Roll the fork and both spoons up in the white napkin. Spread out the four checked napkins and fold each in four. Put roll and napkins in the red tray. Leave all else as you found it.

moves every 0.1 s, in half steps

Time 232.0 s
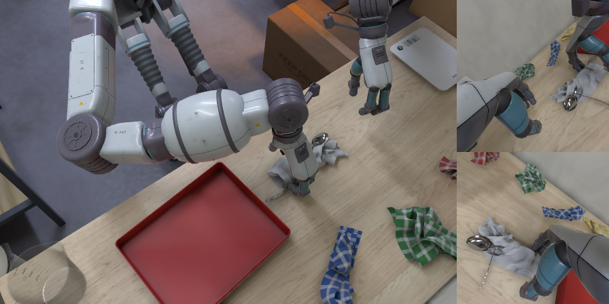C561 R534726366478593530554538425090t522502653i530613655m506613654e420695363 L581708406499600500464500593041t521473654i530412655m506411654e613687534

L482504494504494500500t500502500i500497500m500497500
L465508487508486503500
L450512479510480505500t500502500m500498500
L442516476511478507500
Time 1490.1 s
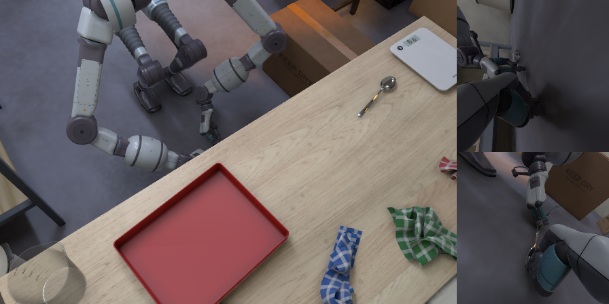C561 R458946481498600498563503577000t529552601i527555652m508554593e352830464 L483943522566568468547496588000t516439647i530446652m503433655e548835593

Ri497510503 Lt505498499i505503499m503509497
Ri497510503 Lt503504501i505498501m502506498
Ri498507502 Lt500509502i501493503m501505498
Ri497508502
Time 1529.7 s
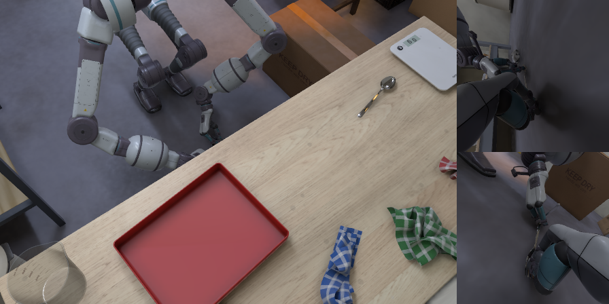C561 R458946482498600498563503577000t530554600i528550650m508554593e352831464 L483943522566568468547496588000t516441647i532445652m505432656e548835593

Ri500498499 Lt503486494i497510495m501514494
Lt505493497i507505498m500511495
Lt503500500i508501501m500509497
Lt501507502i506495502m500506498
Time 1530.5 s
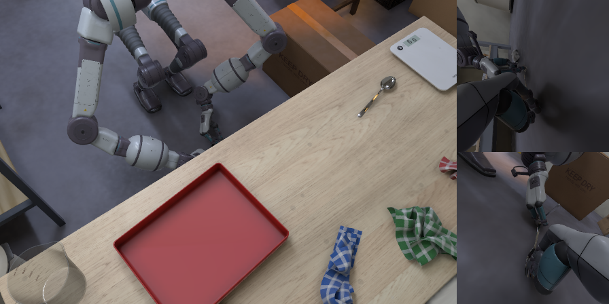C561 R458946482498600498563503577000t530554600i528551649m508554593e353831464 L483943522566568468547496588000t516447648i535442653m505431656e548835593

Lt506472489i496518492m502517492
Ri500498499 Lt505478491i496513494
Ri500497499 Lt503488495i499507497m501514494
Lt505494498i505506498m501511496
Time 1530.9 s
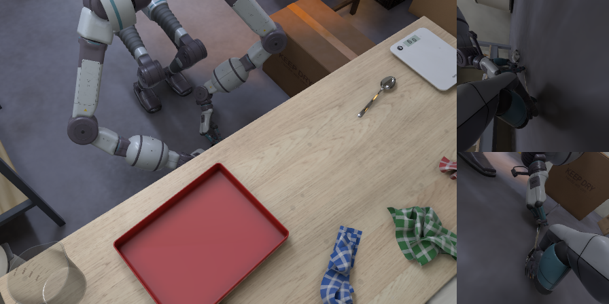C561 R458946482498600498563503577000t530554600i528550649m508554593e353831464 L483943522566568468547496588000t514439647i528446652m505431656e548835593

Ri500497499 Lt504501500i505501500m501509497
Lt501508503i501493503m501507498
Ri500497498 Lt501509503i501492503m501506498
hold
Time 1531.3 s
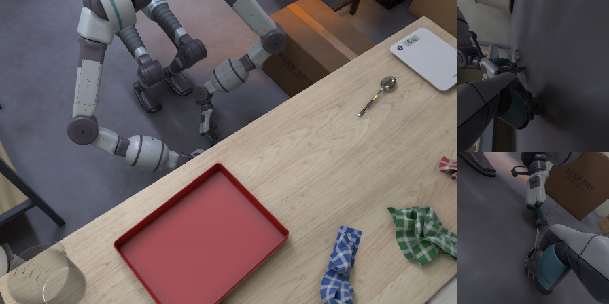C561 R458946482498600498563503577000t530554600i528550649m508554593e353831464 L483943522566568468547496588000t516442648i534445652m505430657e548835593

Li500497501
Lm500507498
Ri500496499
hold
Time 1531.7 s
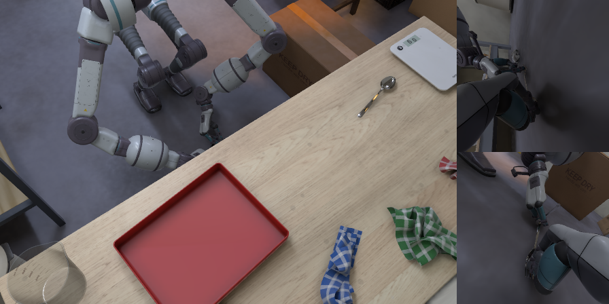C561 R458946482498600498563503577000t530554600i528550649m508554593e353831464 L483943522566568468547496588000t516447649i533443653m505430657e548835593

Ri501496498 Lm501508497
hold
Ri500496498 Lt501500501
Ri500496498
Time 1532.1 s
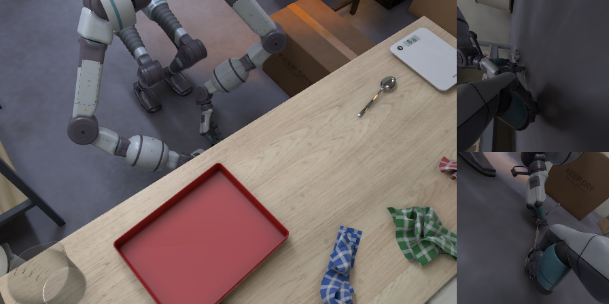C561 R458946482498600498563503577000t530554600i528549649m508554593e353831464 L483943522566568468547496588000t516447650i533443653m505430657e548835593

Lt502500500
hold
Ri500497499
hold
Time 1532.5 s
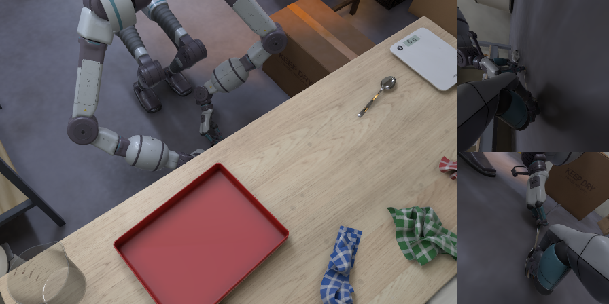C561 R458946482498600498563503577000t529554600i528549649m508554593e353831464 L483943522566568468547496588000t516447649i533443653m505431657e548835593

Ri500498499
Ri500498499
Ri500499499
hold
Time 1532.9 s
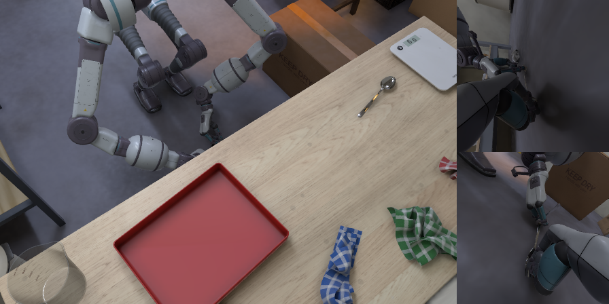C561 R458946482498600498563503577000t529554600i528550649m508554593e352831464 L483943522566568468547496588000t516447649i533443653m505431657e548835593

Ri499500500
hold
hold
hold
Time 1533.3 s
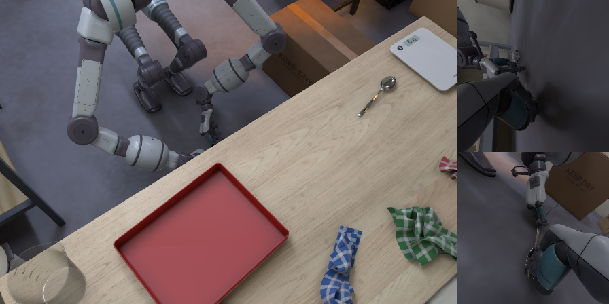C561 R458946482498600498563503577000t530554600i528550650m508554593e352831464 L483943522566568468547496588000t516447649i533443653m505431657e548835593

hold
Ri499500500
hold
hold
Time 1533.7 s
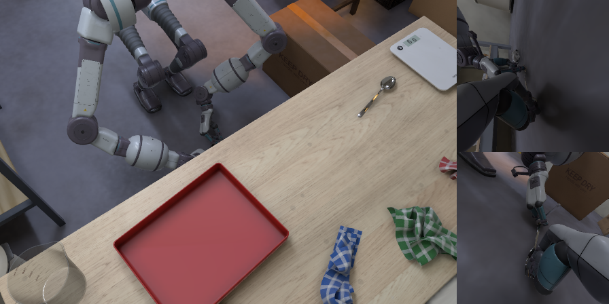C561 R458946482498600498563503577000t530554600i528550650m508554593e352831464 L483943522566568468547496588000t516447649i533443653m505431657e548835593

Ri499501500 Lt502500501
hold
Li500499500
hold
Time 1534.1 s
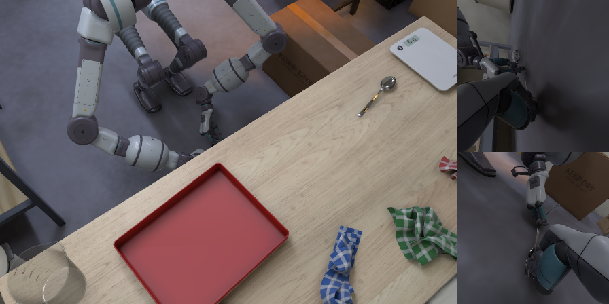C561 R458946482498600498563503577000t530554600i528551649m508554593e353831464 L483943522566568468547496588000t516447650i533443653m505431657e548835593

hold
Ri499500500
Li501497501
Ri499499500
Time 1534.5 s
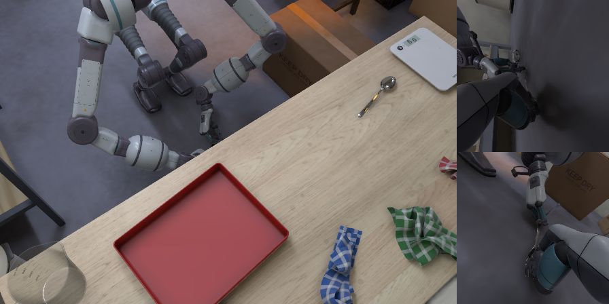C561 R458946482498600498563503577000t530554600i528551649m508554593e353831464 L483943522566568468547496588000t516447650i532444653m505431657e548835593

Lt501500500
hold
hold
hold
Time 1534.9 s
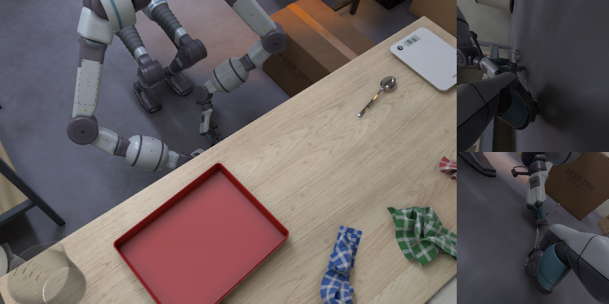C561 R458946482498600498563503577000t530554600i527550650m508554593e352831464 L483943522566568468547496588000t516448650i532444653m505431657e548835593

hold
Ri499500500
hold
hold
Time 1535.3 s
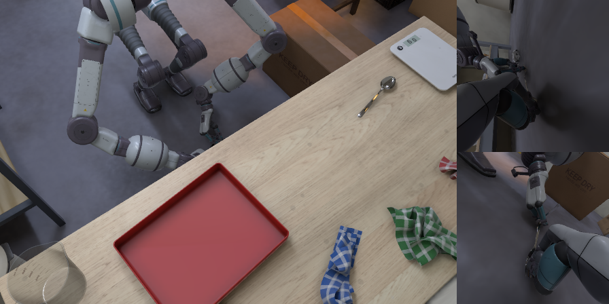C561 R458946482498600498563503577000t530554600i527551650m508554593e352831464 L483943522566568468547496588000t516448650i532444653m505431656e548835593

hold
Ri499501500
Li501497501
hold
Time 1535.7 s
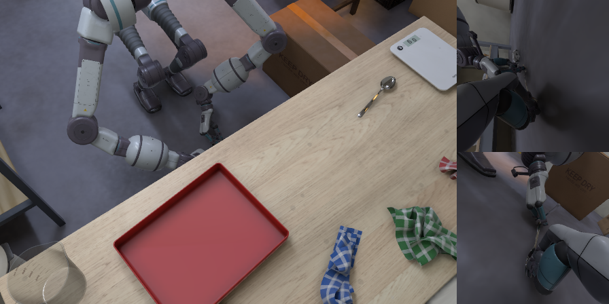C561 R458946482498600498563503577000t530554600i527551650m508554593e352831464 L483943522566568468547496588000t516448650i533444653m505431656e548835593

hold
hold
Ri499500500
hold
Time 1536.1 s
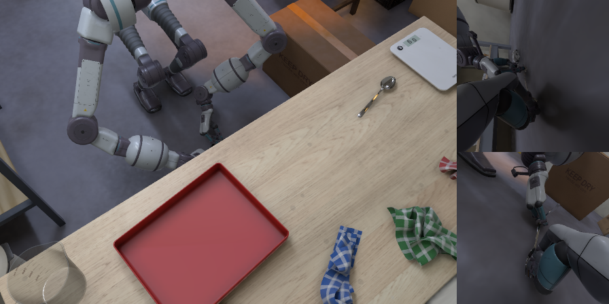C561 R458946482498600498563503577000t530554600i527551650m508554593e352831464 L483943522566568468547496588000t516447650i533443653m505431656e548835593

Ri499499500
hold
hold
hold
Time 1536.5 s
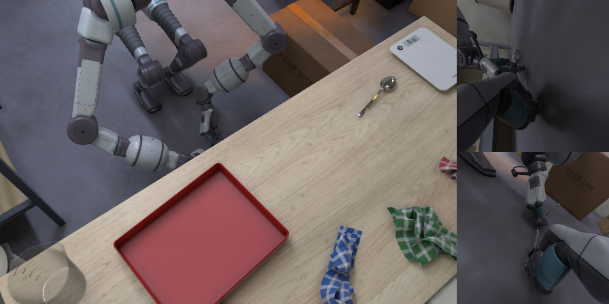C561 R458946481498600498563503577000t530554600i527551650m508554593e352831464 L483943522566568468547496588000t516447650i533443653m505431656e548835593

hold
hold
Ri499500500
hold
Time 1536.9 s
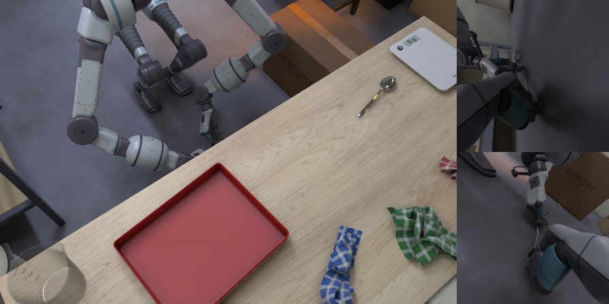C561 R458946481498600498563503577000t529554600i527551650m508554593e352831464 L483943522566568468547496588000t516447650i533443653m505431656e548835593

Ri499501500
hold
hold
hold
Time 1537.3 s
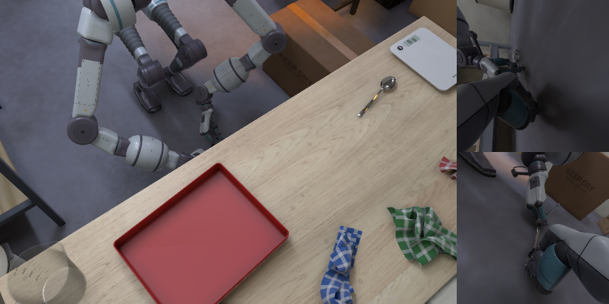C561 R458946482498600498563503577000t530554600i527551650m508554593e352831464 L483943522566568468547496588000t516447650i533443653m505431656e548835593

hold
Ri499500500
hold
hold
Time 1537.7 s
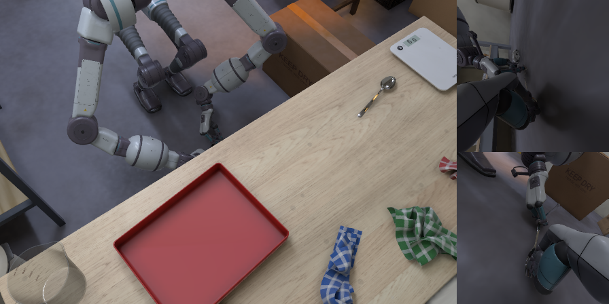C561 R458946482498600498563503577000t530554600i527551650m508554593e352831464 L483943522566568468547496588000t516447650i533443653m505431656e548835593

Ri499499500
hold
hold
hold
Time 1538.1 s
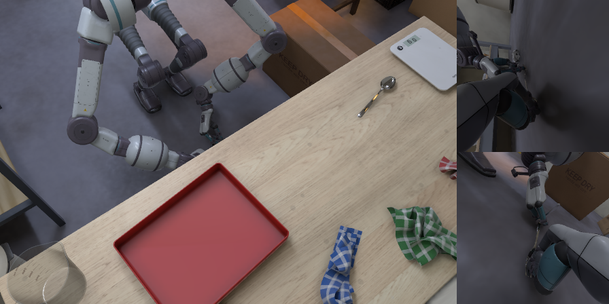C561 R458946481498600498563503577000t529554600i527551650m508554593e352831464 L483943522566568468547496588000t516447650i533443653m505431656e548835593

hold
Ri499500500
hold
Ri499501500
